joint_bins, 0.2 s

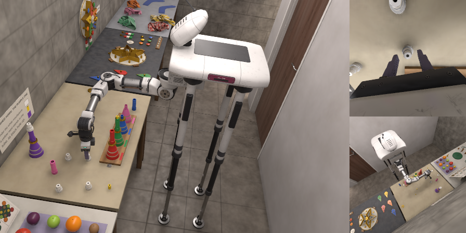R joints 8 87 -97 99 -94 84 -102, 627 342 52, 0 0 -100, 23 -97 0, 50. Torso joints 659. Base. Camera 179 1418 1301, 0 -77 -63, -99 -10 12

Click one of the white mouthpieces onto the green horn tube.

127 125 124 126 124 124 128 23 128 128 128 128
